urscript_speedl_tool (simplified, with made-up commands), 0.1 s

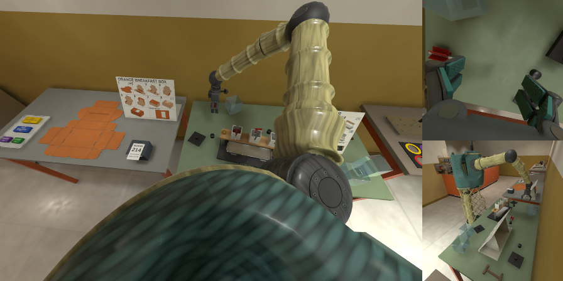R 31 742 774, 1 100 -1, -10 -1 -99, 100. Base. Head -34 57. Camera 1639, 0 84 54, 100 0 0

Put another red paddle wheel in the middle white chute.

speedl(in_tool([-0.052, -0.220, 0.083, 0.04, 0.00, -0.03]), a=5)
rq_move(28)
set_base([0.000, 0.000, 0.00])
set_head([0.00, 0.00])
